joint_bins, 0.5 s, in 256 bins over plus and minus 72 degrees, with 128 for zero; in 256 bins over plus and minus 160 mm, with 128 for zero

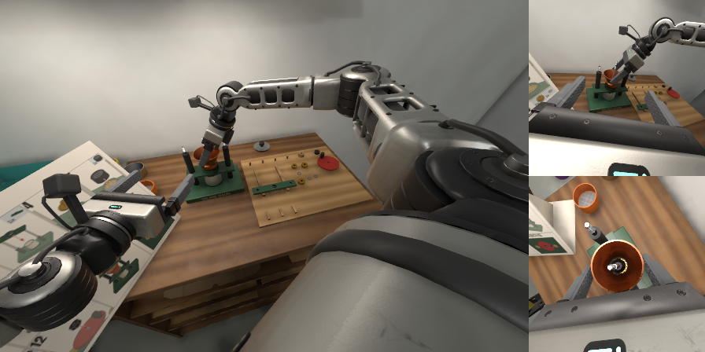R joints 89 55 -97 87 -85 53 -12, 565 -252 150, 37 33 -87, 67 -75 0, 85. L joints 84 29 -106 124 -14 -47 -81, 431 -88 241, 63 -76 -17, -77 -64 0, 106. Torso joints 404. Base. Head -44 44. Camera 99 -57 501, 52 -50 -69, -70 -72 0

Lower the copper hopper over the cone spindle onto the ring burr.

128 128 128 128 128 128 128 231 128 128 128 128 128 128 128 245 128 128 128 128 128 128
